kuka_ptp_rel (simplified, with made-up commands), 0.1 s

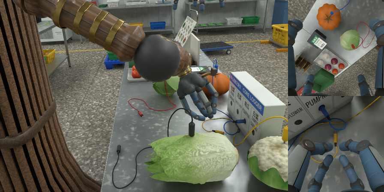R joints 19 63 -106 100 31 -96 -107, 659 -4 80, 46 -26 -85, -87 -31 -38, 30, tips 0 -25 179, 25 0 179, 0 25 179, -24 0 178. L joints 63 97 -80 102 99 -98 130, 665 385 456, 0 0 -100, 0 -100 0, 195, tips 0 110 179, 110 0 179, 0 -110 179, -110 0 179. Torso joints 443. Camera 478 -913 571, -7 91 -41, 100 5 -5

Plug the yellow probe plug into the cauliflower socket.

R: PTP_REL {A1 0.28, A2 0.00, A3 -0.19, A4 -1.03, A5 -0.12, A6 1.12, A7 -0.61}
R: GRIP(27.4)
R: SET_thumb({thumb_x 0.0, thumb_y 2.6, thumb_z -0.1})
R: SET_index({index_x -2.5, index_y 0.0, index_z -0.7})
R: SET_middle({middle_x 0.0, middle_y -1.9, middle_z -0.1})
R: SET_ring({ring_x 2.0, ring_y 0.0, ring_z -0.6})
